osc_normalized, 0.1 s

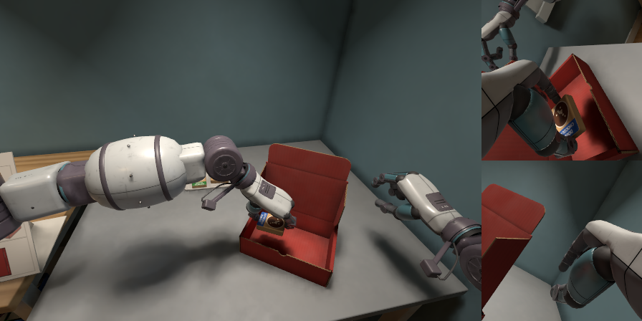R 697 -322 198, 74 18 -65, 62 17 76, 15, tips 22 33 153, 23 83 155, 9 54 93. L 651 -43 118, 32 -9 -94, 25 97 -1, 46, tips 21 -12 153, 21 -101 155, 9 -56 78. Base. Head 5 34. Camera 227 8 600, 83 7 -56, 9 -100 0

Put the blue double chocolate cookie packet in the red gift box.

[0.000, 0.000, 0.000, 0.000, 0.000, 0.000, 0.76, 0.000, 0.000, 0.000, 0.000, 0.000, 0.000, 0.000, 0.000, 0.000, 0.010, -0.097, -0.052, -0.013, -0.063, -0.035, 0.48, 0.000, 0.000, 0.000, 0.000, 0.000, 0.000, 0.000, 0.000, 0.000, 0.000, 0.000, 0.000, 0.000, 0.000]
